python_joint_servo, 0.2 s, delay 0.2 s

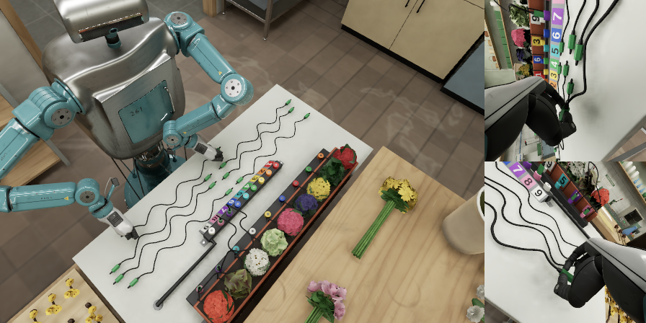R joints 9 80 -41 138 16 -60 71, 347 -317 877, 0 -5 -100, 100 2 0, 1, tips 18 35 106, 19 57 108, 7 44 63. L joints 89 0 -128 116 54 -113 113, 340 132 879, -1 67 -74, -100 -2 0, 1, tips 18 -35 106, 18 -58 107, 6 -44 64. Torso joints 337. Base. Camera 808 -325 1945, -30 40 -87, 74 67 5
right.servo_j([0.160, 1.389, -0.723, 2.415, 0.280, -1.050, 1.234])
right.gripper.move(0.001)
right.move_thumb(0.018, 0.035, 0.106)
right.move_index(0.019, 0.057, 0.108)
right.move_middle(0.007, 0.044, 0.063)
left.servo_j([1.557, -0.003, -2.236, 2.032, 0.946, -1.971, 1.970])
left.gripper.move(0.001)
left.move_thumb(0.018, -0.035, 0.106)
left.move_index(0.018, -0.058, 0.107)
left.move_middle(0.006, -0.044, 0.064)
torso.move(0.337)
base.move(0.000, 0.000, 0.000)

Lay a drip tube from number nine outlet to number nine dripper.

right.servo_j([0.166, 1.399, -0.717, 2.424, 0.296, -1.054, 1.233])
right.gripper.move(0.000)
right.move_thumb(0.020, 0.050, 0.097)
right.move_index(0.022, 0.042, 0.098)
left.servo_j([1.566, 0.001, -2.225, 2.044, 0.957, -1.981, 1.968])
left.gripper.move(0.000)
left.move_thumb(0.018, -0.043, 0.103)
left.move_index(0.019, -0.051, 0.104)
left.move_middle(0.006, -0.044, 0.063)
